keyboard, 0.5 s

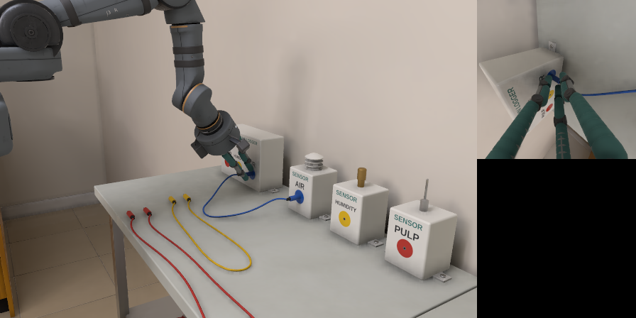R 18 344 1100, 41 75 52, 2 57 -82, 22. Base. Camera 403, 0 27 96, 100 -1 0

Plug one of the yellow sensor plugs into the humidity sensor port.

> a16 r21 s21 k1 q8 l2
